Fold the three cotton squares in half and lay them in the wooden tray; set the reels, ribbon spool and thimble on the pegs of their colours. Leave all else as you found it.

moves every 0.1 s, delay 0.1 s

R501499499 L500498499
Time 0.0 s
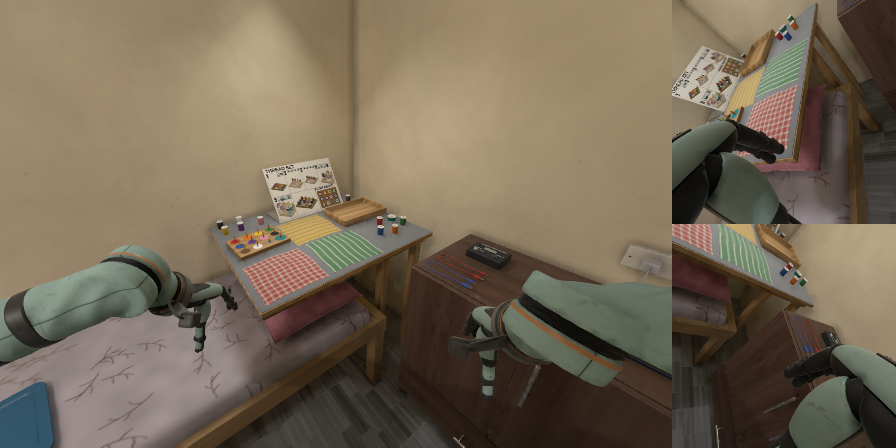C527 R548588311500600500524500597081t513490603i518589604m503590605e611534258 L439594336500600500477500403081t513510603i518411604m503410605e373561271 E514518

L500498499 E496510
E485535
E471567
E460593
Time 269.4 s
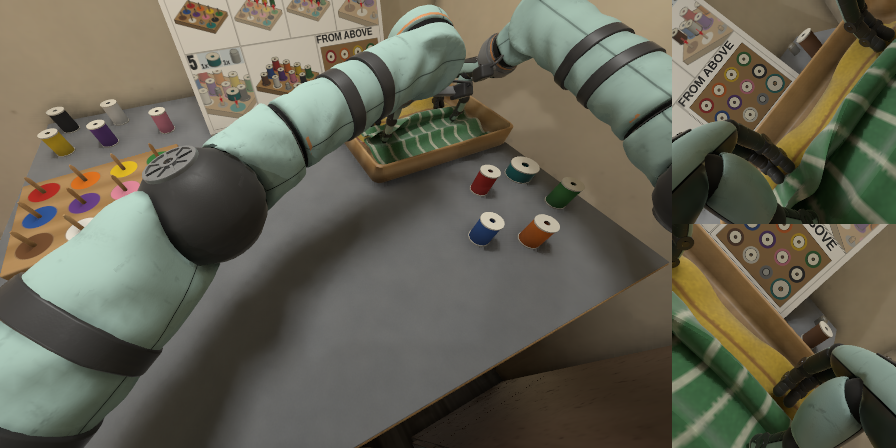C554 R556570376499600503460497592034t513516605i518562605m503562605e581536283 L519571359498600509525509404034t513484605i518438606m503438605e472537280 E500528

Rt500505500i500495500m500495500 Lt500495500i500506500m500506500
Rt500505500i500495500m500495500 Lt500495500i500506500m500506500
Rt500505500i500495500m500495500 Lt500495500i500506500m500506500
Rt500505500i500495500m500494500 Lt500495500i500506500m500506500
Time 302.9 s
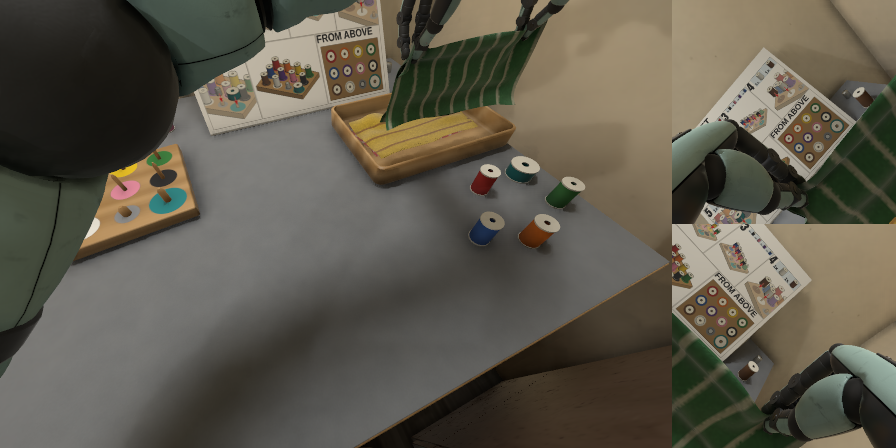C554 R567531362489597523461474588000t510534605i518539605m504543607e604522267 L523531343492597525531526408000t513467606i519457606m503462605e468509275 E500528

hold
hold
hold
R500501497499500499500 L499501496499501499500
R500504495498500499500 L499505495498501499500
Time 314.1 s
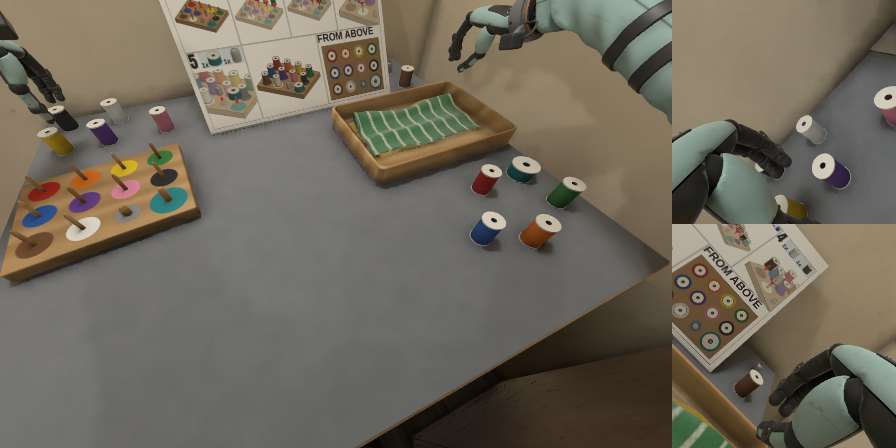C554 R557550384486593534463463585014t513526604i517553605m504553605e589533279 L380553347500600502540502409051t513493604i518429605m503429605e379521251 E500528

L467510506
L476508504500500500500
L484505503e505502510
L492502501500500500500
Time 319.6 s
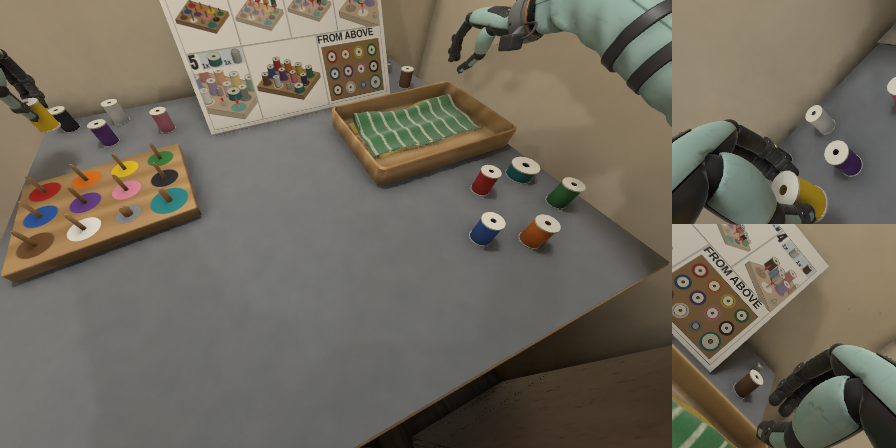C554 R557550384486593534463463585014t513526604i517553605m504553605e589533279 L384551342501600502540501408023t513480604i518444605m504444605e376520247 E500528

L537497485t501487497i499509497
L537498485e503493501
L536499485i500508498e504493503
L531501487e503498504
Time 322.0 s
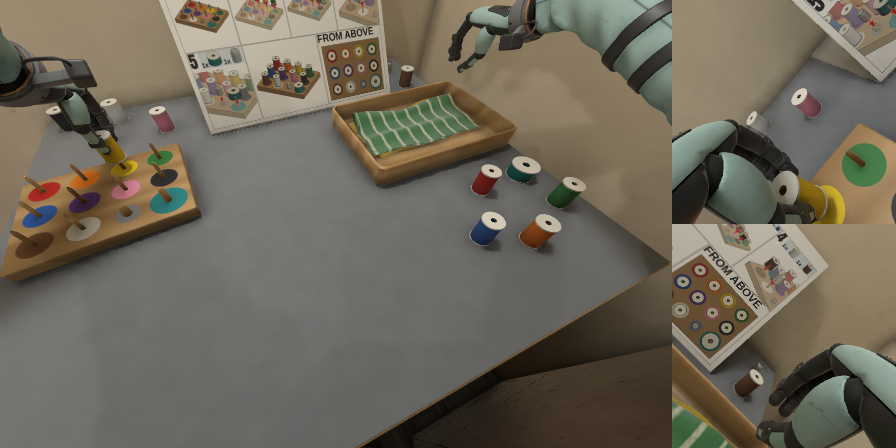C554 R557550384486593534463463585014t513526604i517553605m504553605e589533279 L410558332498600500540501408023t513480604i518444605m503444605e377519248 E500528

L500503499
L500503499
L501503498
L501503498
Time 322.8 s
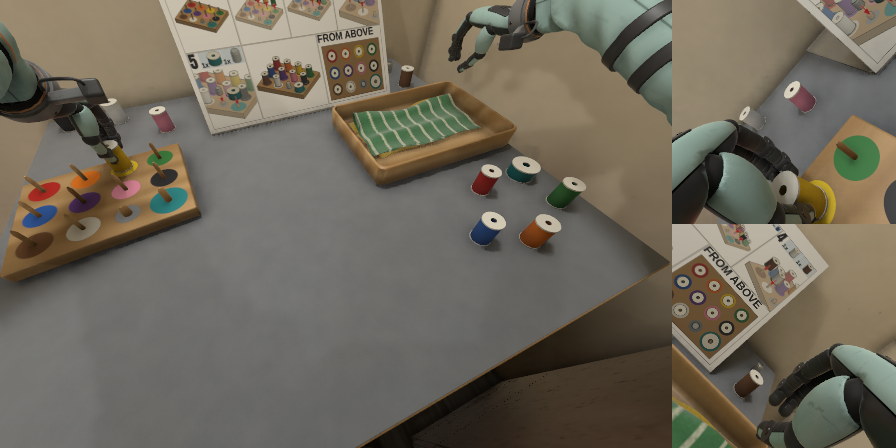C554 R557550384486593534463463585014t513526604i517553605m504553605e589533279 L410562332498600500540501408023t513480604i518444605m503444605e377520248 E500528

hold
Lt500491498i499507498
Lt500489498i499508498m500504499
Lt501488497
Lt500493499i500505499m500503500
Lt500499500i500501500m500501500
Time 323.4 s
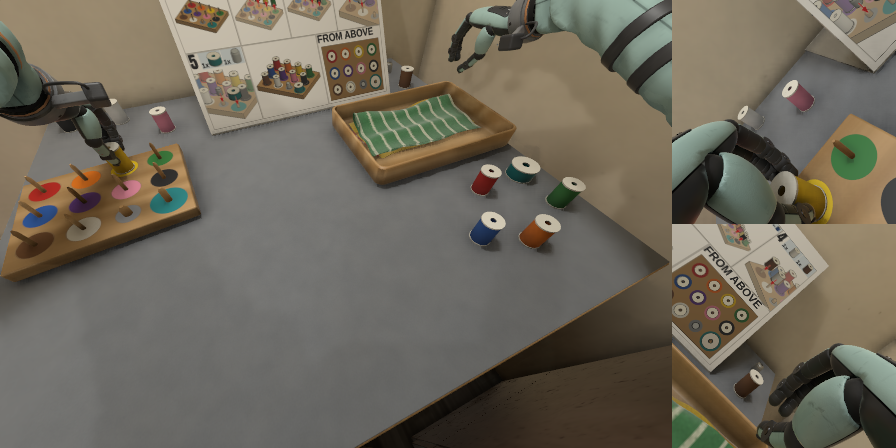C554 R557550384486593534463463585014t513526604i517553605m504553605e589533279 L410563332498600501540501408025t513481604i518444605m503443606e377520248 E500528

Lt500501500i500499500m500499500
Lt500501500i500498500m500498500
Lt500502500i500498500m500497500
Lt500503500i500497500m500497500
Lt500507500i500492500m500492500
Lt500505500i500492500
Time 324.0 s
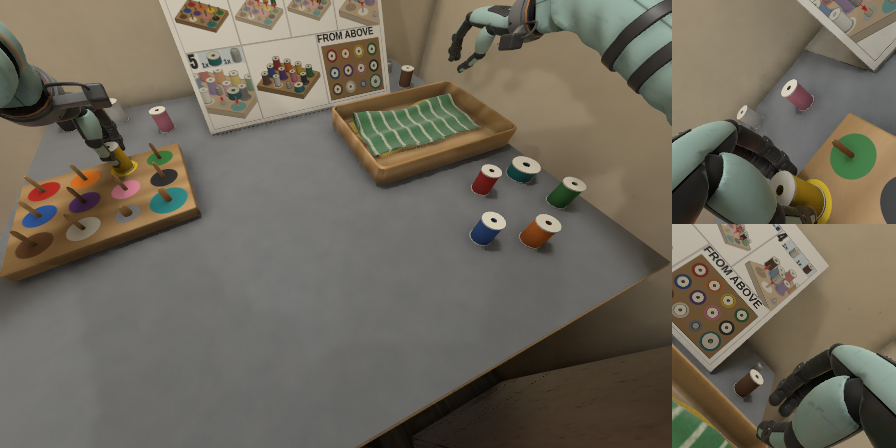C554 R557550384486593534463463585014t513526604i517553605m504553605e589533279 L410563332498600500540501408030t513483604i518441605m503440606e377520248 E500528

hold
L500498499
Lt500501500
hold
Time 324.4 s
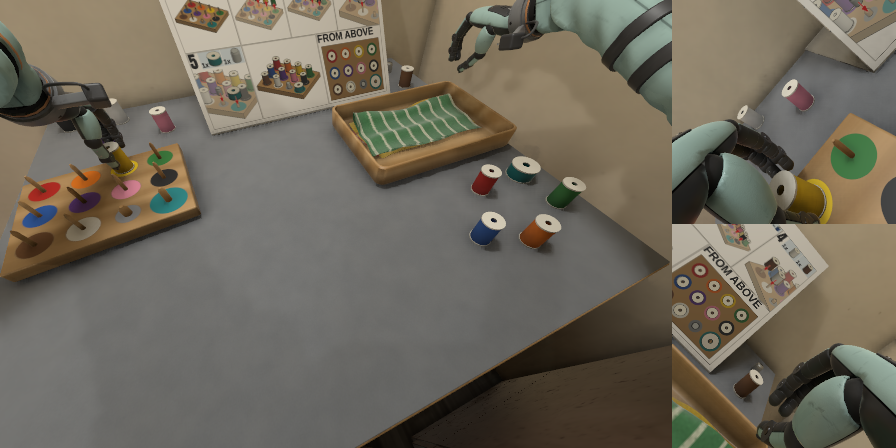C554 R557550384486593534463463585014t513526604i517553605m504553605e589533279 L410563332498600500540501408042t513488604i518434605m503434606e377520248 E500528

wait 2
L500488499
L500478500500500499500
L498479502
L495484506500500499500
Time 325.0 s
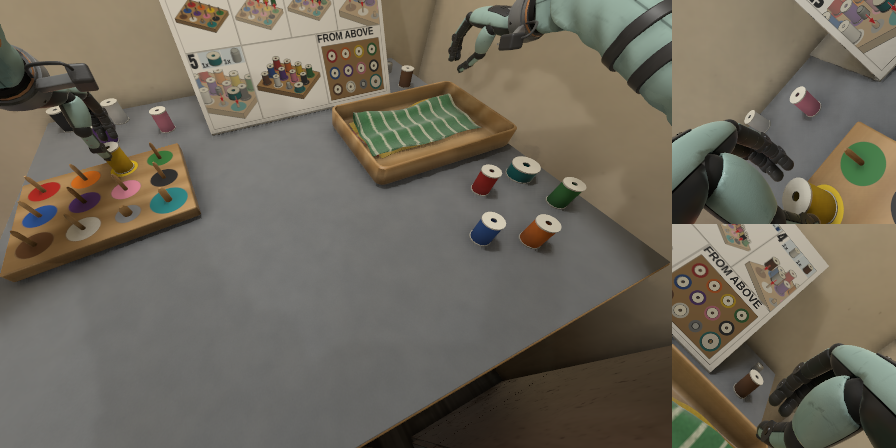C554 R557550384486593534463463585014t513526604i517553605m504553605e589533279 L409558333499600500540501408042t513488604i518434605m503434606e377519248 E500528

L487490513
L479495521
L473497527500500500500
L470497529
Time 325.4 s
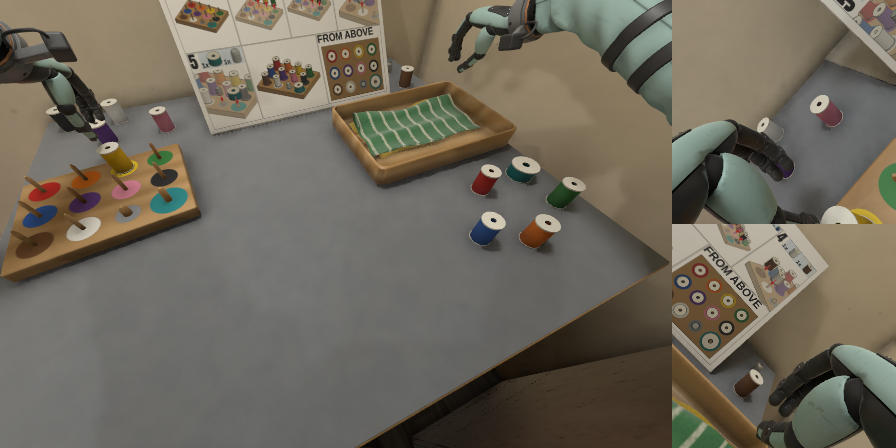C554 R557550384486593534463463585014t513526604i517553605m504553605e589533279 L400555342500600499540499408042t513488604i518434605m503434606e379520252 E500528

L472498528
L475501526
L479510524
L483519520
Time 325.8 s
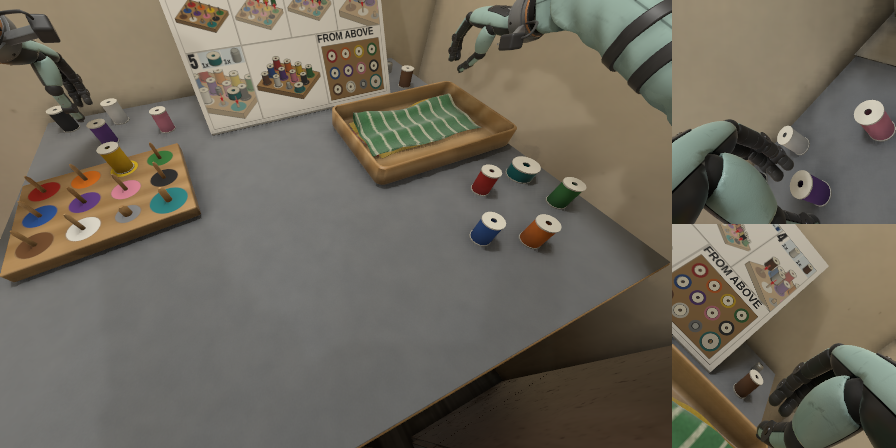C554 R557550384486593534463463585014t513526604i517553605m504553605e589533279 L389557354500600499540499408042t513488604i518434605m503434606e384523259 E500528

L490522512
L497521503
L500517499e501506502
L501512498e502503503
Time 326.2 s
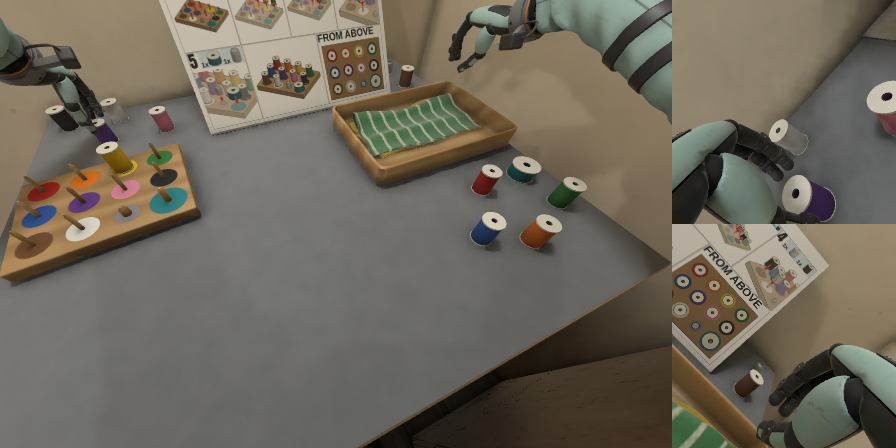C554 R557550384486593534463463585014t513526604i517553605m504553605e589533279 L386566357500600500540500408042t513488604i518434605m503434606e385526261 E500528

L500506498
hold
hold
hold
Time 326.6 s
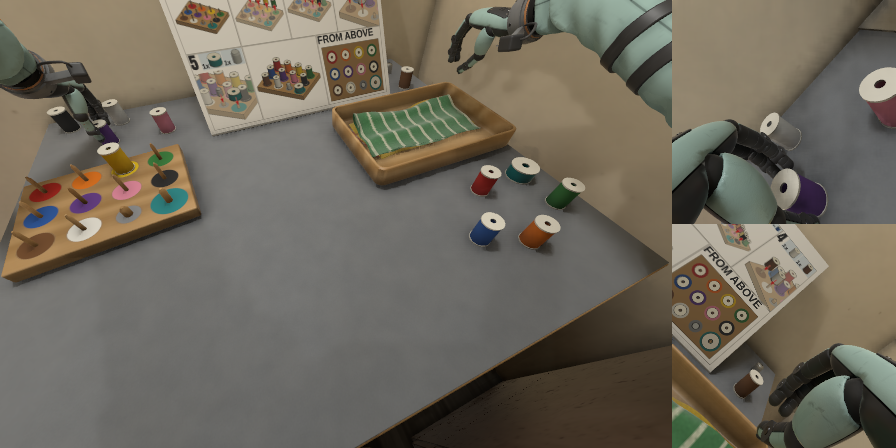C554 R557551384486593534463463585014t513526604i517553605m504553605e589533279 L386569357500600500540500408042t513488604i518434605m503434606e385527261 E500528

Lt500497500i500503500m500503500
Lt500495500i500505500m500506500
Lt500495500i500505500
Lt500495500i500506500m500506500
Lt500496500i500506500m500506500
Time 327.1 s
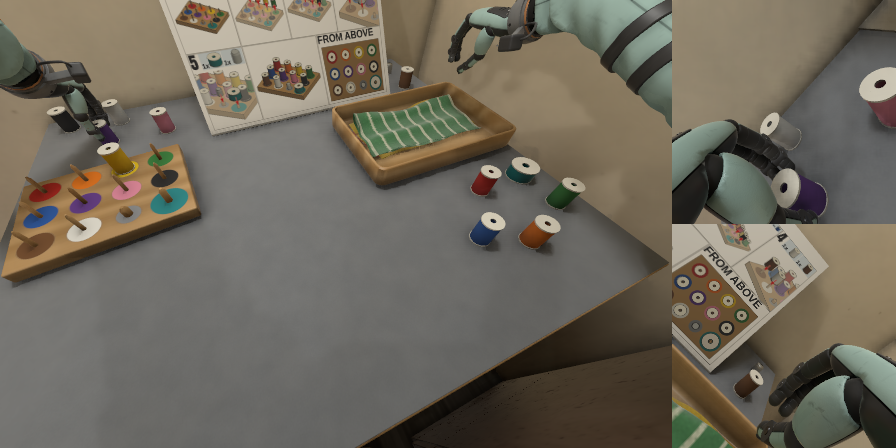C554 R557550384486593534463463585014t513526604i517553605m504553605e589533279 L386569357500600500540500408032t513484604i518438605m503439606e385527261 E500528

Lt500496500i500506500m500506500
Lt500496500i500506500m500506500
Lt500499500i500502500m500501500
Lt500494499i500504499m500502499
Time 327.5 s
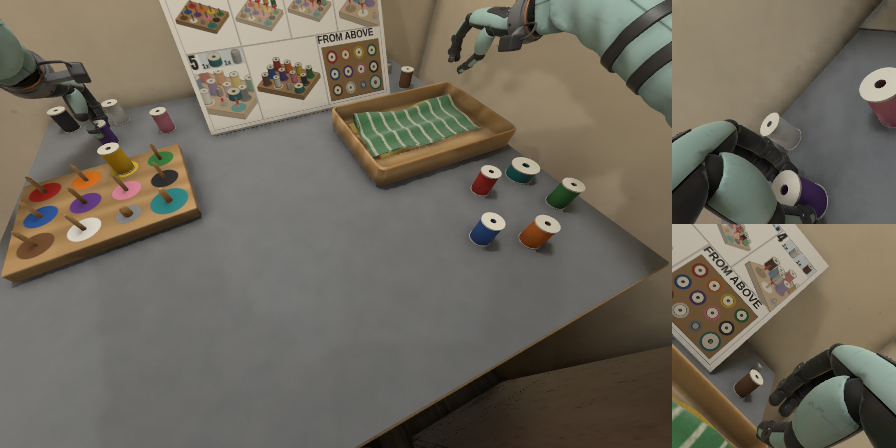C554 R557550384486593534463463585014t513526604i517553605m504553605e589533279 L386569357500600500540500408025t513481605i518443606m503444606e385527261 E500528

Lt501488497i499506498m501503498
Lt501485496i499509497m501505498
hold
Lt501486497i500510497m500506498
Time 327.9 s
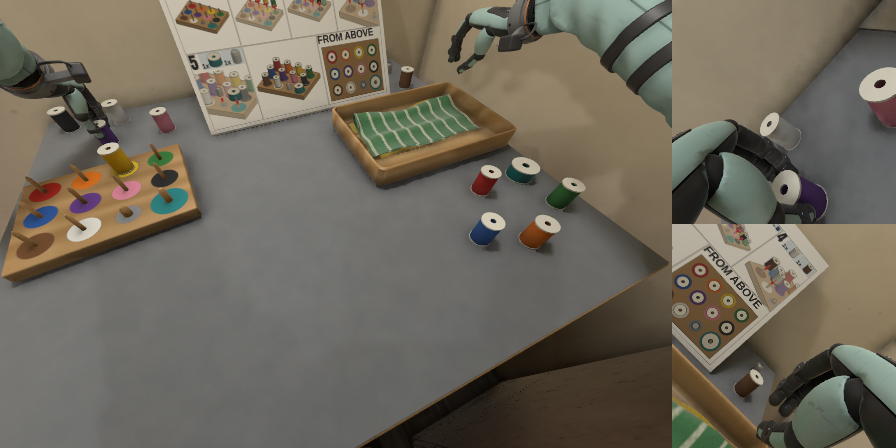C554 R557550384486593534463463585014t513526604i517553605m504553605e589533279 L386569357500600500540500408023t513480604i518444605m504444606e385527261 E500528

hold
L501498499
L501497499
L501488498
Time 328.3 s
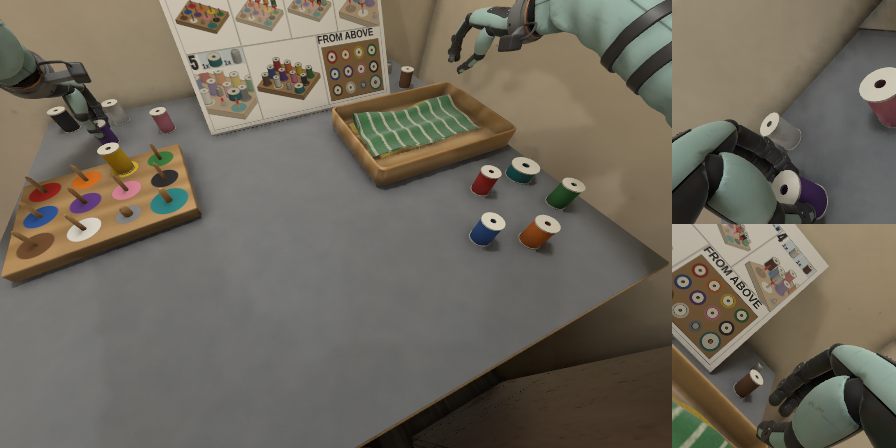C554 R557550384486593534463463585014t513526604i517553605m504553605e589533279 L386569358500600500540500408023t513480605i518445605m503445605e385527261 E500528

L502477496
L504467492
L506463486
L509469477
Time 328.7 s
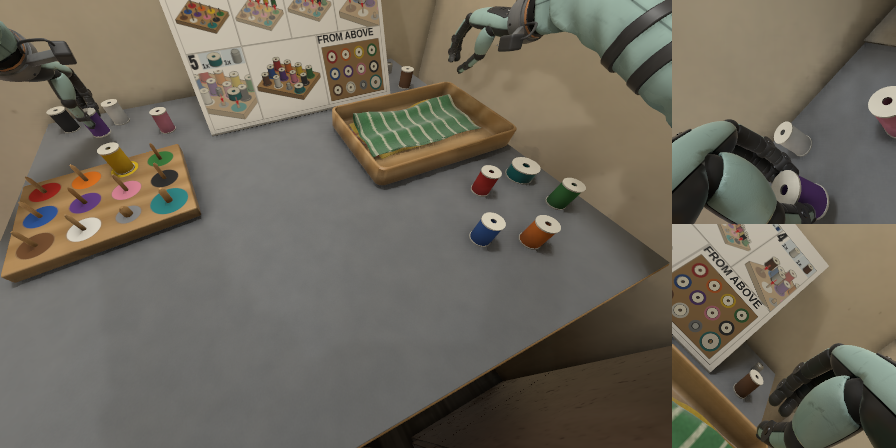C554 R557550384486593534463463585014t513526604i517553605m504553605e589533279 L387558355500600500540500408023t513480605i518445605m503445605e384522259 E500528

L511479470
L513488466
L515494463499500499500
L516497461
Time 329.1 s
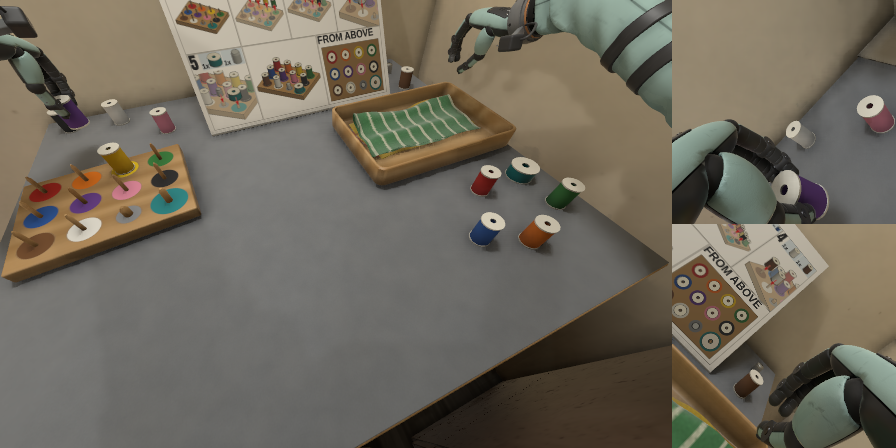C554 R557550384486593534463463585014t513526604i517553605m504553605e589533279 L392551343499600501540501408023t513480605i518445605m503445605e377519248 E500528

L516497459
L516497458498500499500
L516498459
L514502465
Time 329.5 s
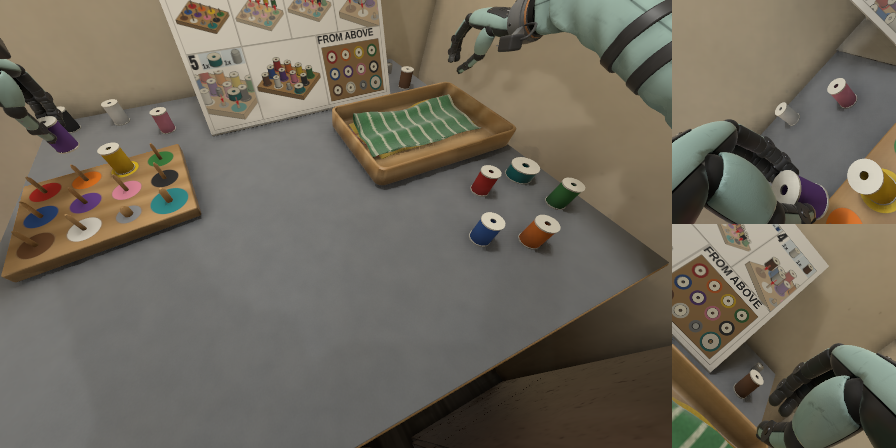C554 R557550384486593534463463585014t513526604i517553605m504553605e589533279 L398550327500600500540500408023t513480605i518445605m503445605e373518239 E500528

L511505472
L509506479
L506506485
L504503492
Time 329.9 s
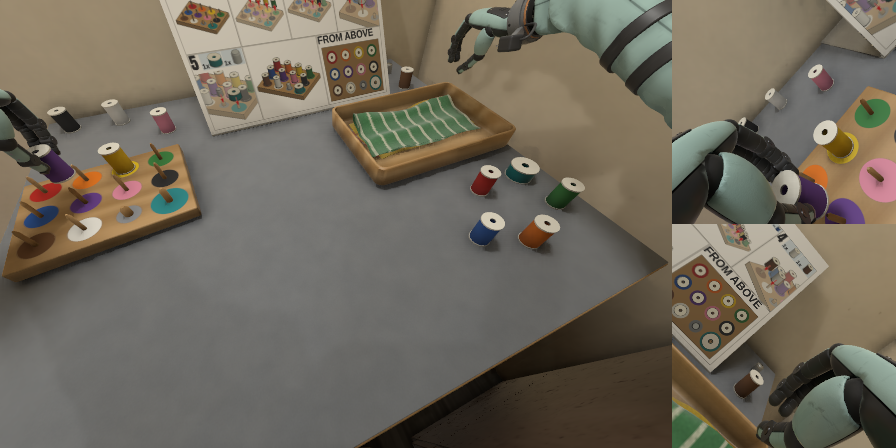C554 R557551384486593534463463585014t513526604i517553605m504553605e589533280 L403553315500600500540500408023t513480605i518445605m503445605e370518231 E500528

hold
hold
hold
L500499499
L499501499501500501500
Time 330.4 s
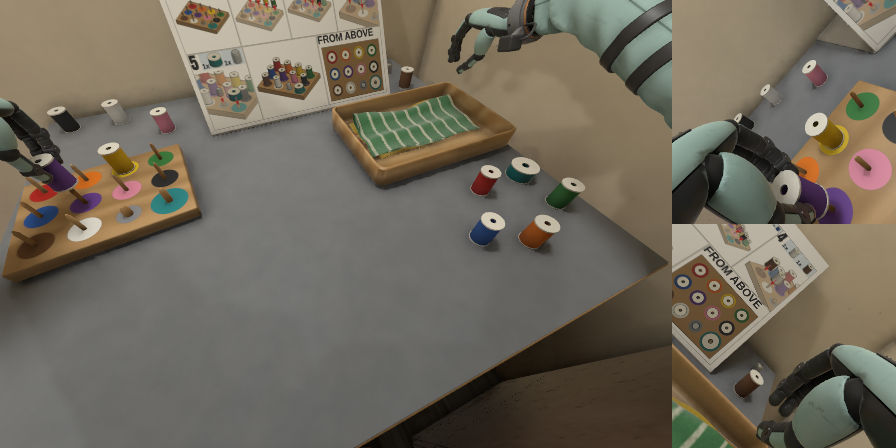C554 R557550384486593534463463585014t513526604i517553605m504553605e589533279 L404554313501600499540499408023t513480605i518445605m503445605e370518230 E500528

L499502499501500502500
L500503499
L501504499
L501504499
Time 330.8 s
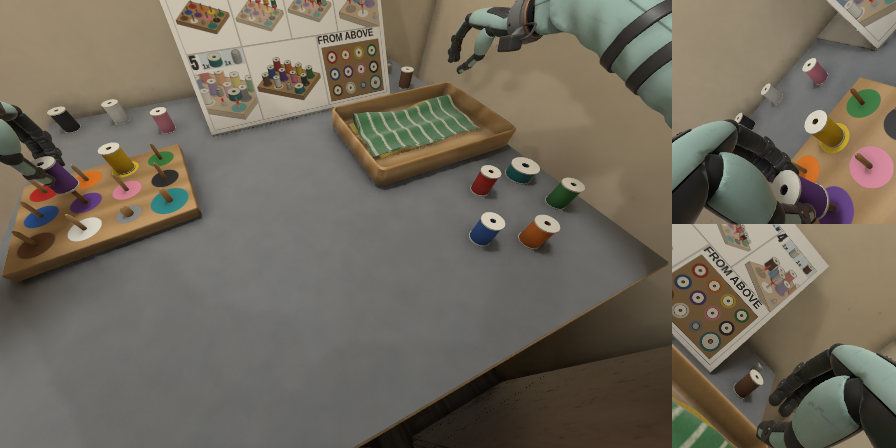C554 R557550384486593534463463585014t513526604i517553605m504553605e589533280 L403556313499600500540500408023t513480605i518445605m503445605e370519230 E500528

L500503499
L500503499
L501503499
L501503499
